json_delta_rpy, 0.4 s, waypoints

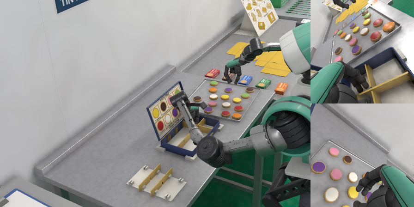R 477 -339 131, 0 0 -100, 99 -10 0, 16, tips 15 31 125, 24 63 125, 6 62 125, -10 40 66, -22 39 59. L 545 -51 27, -1 -3 -100, -13 99 -2, 16, tips 14 -31 124, 23 -62 126, 6 -62 126, -10 -40 61, -22 -40 55. Base. Camera -230 1365 1089, 49 -71 -50, -84 -53 -7

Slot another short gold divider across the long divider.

{"right": {"position": {"x": -0.1, "y": 0.1, "z": 0.0}, "grip": 0.18, "thumb": {"thumb_x": 0.1, "thumb_y": -0.6, "thumb_z": 0.2}, "index": {"index_x": 0.9, "index_y": 0.1, "index_z": 0.1}, "ring": {"ring_x": -0.1, "ring_y": 0.3, "ring_z": -0.7}, "little": {"little_x": 0.6, "little_y": 0.8, "little_z": -0.9}}, "left": {"position": {"x": -5.2, "y": 27.5, "z": 28.9}, "rotation": {"roll": 0.0, "pitch": 0.0, "yaw": 5.1}, "grip": 0.16, "thumb": {"thumb_x": 0.7, "thumb_y": -1.3, "thumb_z": 0.0}, "index": {"index_x": 0.2, "index_y": 1.3, "index_z": -0.6}, "middle": {"middle_x": 0.0, "middle_y": -0.2, "middle_z": 0.0}, "ring": {"ring_x": 0.0, "ring_y": 0.3, "ring_z": 5.1}, "little": {"little_x": 1.1, "little_y": 0.4, "little_z": 4.8}}, "base": {"forward": 0.0, "left": 0.6, "turn_left": 0.0}}
